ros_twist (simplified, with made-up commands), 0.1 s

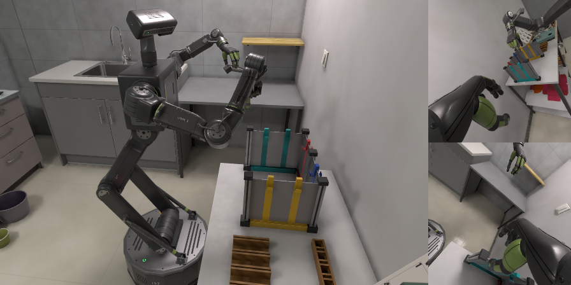R 440 1 347, 0 -1 -100, 0 100 -1, 37, tips 15 11 124, 15 82 125, 6 43 74, -10 40 66, -21 39 59. L 341 426 387, 22 -26 -94, -60 72 -35, 44, tips 15 -17 124, 23 -76 125, 6 -76 125, -10 -40 66, -21 -39 60. Base. Camera 427 -1115 793, -10 86 -50, 99 12 0

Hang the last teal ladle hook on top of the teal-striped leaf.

finished: true
